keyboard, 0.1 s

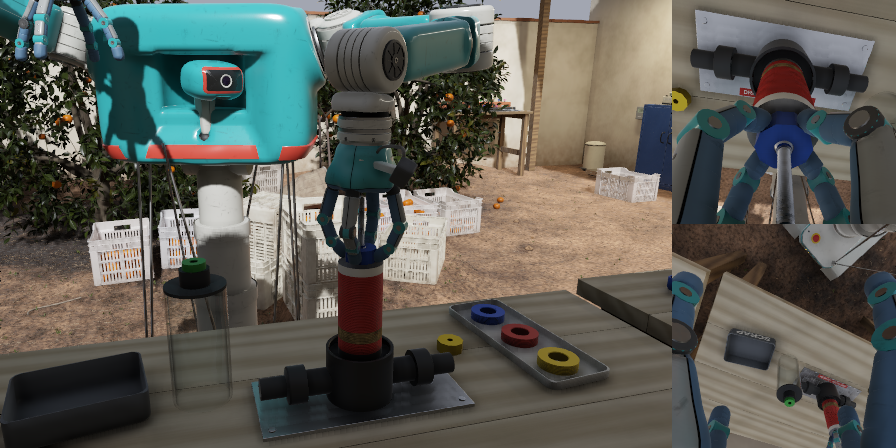R -389 -41 820, 0 100 1, 100 0 -5, 126, tips 0 -73 123, 72 0 123, 0 72 123, -72 0 123. L 29 192 601, -1 100 0, -35 0 -93, 29, tips 0 21 122, 21 0 122, 0 -22 122, -21 0 122. Base. Camera 386, 0 26 97, 100 0 0

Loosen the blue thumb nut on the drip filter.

L> q13 x15
